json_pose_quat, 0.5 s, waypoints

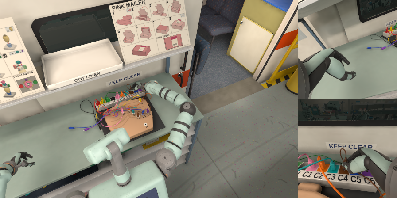R 741 -282 70, 21 68 -70, 96 -28 2, 0, tips 20 42 100, 12 58 106, 6 37 53. L 427 364 200, 9 -42 -91, -98 -20 0, 16, tips 13 -19 104, 13 -59 105, 5 -36 62. Base. Camera -170 14 1096, 58 -28 -76, -44 -90 -2
{"right": {"position": [0.741, -0.282, 0.070], "rotation": [0.226, -0.736, -0.556, -0.313], "gripper": 0.000, "thumb": [0.020, 0.042, 0.100], "index": [0.012, 0.058, 0.106], "middle": [0.006, 0.037, 0.053]}, "left": {"position": [0.427, 0.364, 0.200], "rotation": [0.137, 0.757, -0.616, 0.169], "gripper": 0.016, "thumb": [0.013, -0.019, 0.104], "index": [0.013, -0.059, 0.105], "middle": [0.005, -0.036, 0.062]}, "base": [0.000, 0.000, 0.000]}

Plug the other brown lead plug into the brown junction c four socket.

{"right": {"position": [0.742, -0.282, 0.062], "rotation": [0.224, -0.738, -0.557, -0.308], "thumb": [0.021, 0.073, 0.076], "index": [0.024, 0.006, 0.068]}, "left": {"position": [0.428, 0.363, 0.200], "rotation": [0.137, 0.757, -0.616, 0.168], "thumb": [0.013, -0.018, 0.104], "index": [0.012, -0.059, 0.105], "middle": [0.005, -0.037, 0.062]}}
